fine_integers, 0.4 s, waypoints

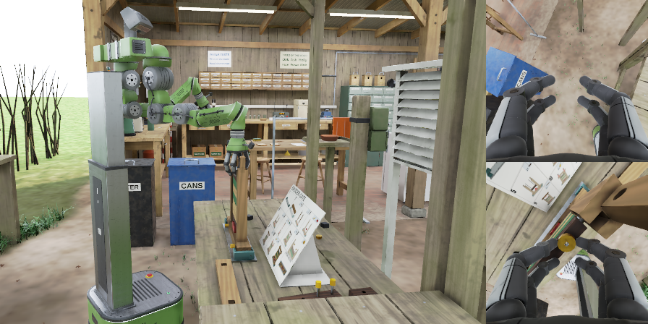R 205 -676 1028, 0 0 -100, -98 -20 0, 26, tips 18 -21 146, 18 21 147, -18 21 146, -18 -21 146. L 671 265 1208, 56 12 -82, -14 -96 -23, 37, tips 18 27 147, 18 -26 146, -18 -26 146, -18 26 146. Base. Camera -765 -1966 1364, 60 78 -18, 79 -61 1
20510,-67631,102820,24308,-19822,10,2601,1804,-2111,14632,1842,2089,14654,-1842,2074,14629,-1842,-2082,14636,67055,26483,120835,-28151,3023,-8506,3692,1840,2665,14697,1842,-2627,14633,-1842,-2624,14626,-1842,2617,14647,0,0,0

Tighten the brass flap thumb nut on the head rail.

21092,-67581,102803,20451,-23783,-46,574,1801,575,13325,1842,-1758,12524,-1842,-1644,12675,-1842,1636,12682,67039,26494,120852,-28154,3021,-8510,3669,1840,2603,14670,1842,-2557,14654,-1842,-2571,14584,-1842,2637,14629,2,-29,0
